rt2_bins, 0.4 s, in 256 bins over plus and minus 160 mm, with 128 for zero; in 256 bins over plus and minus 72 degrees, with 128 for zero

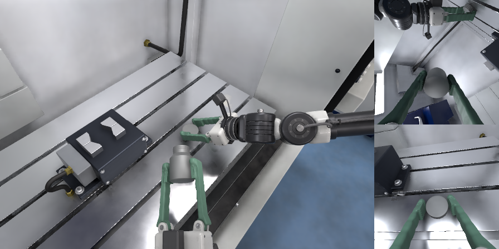R 592 -330 23, 79 8 -61, 10 -99 0, 52. L 458 -124 197, 66 -70 26, 71 48 -51, 47. Camera 308 65 630, 39 -51 -77, -76 -65 5

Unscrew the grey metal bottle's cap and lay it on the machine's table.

0 128 128 128 128 128 128 94 128 128 128 129 128 128 178
